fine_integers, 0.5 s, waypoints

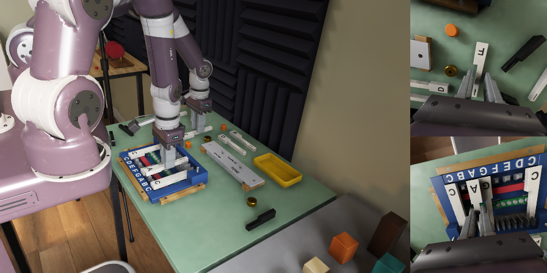R 317 -42 48, 0 0 -100, -1 100 0, 11. L 524 132 26, -1 0 -100, -5 100 0, 26. Base. Camera 16 -668 541, 48 71 -50, 84 -54 5
31679,-4171,4792,98,-31378,-12,1140,52390,13190,2636,725,-31330,-14,2645,0,0,0

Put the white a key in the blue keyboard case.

31643,-4158,3341,108,-31390,-26,752,52441,13155,1582,719,-31359,-11,2645,13,1,-1
